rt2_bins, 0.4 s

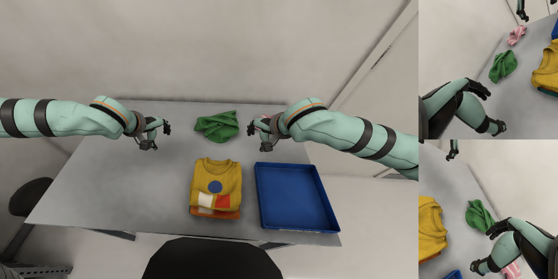R 459 -115 161, 0 0 -100, 91 42 0, 56, tips 13 5 104, 18 74 106, 3 74 105. L 442 192 160, 0 0 -100, -94 33 0, 55, tips 13 -6 104, 18 -73 105, 3 -74 105. Base. Camera 140 7 560, 62 6 -79, 8 -100 -1

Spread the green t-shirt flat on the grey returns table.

0 164 129 119 128 121 131 123 128 131 128 128 125 128 128 125 128 146 114 118 128 128 126 126 128 125 128 128 132 128 128 131 128 128 128 128
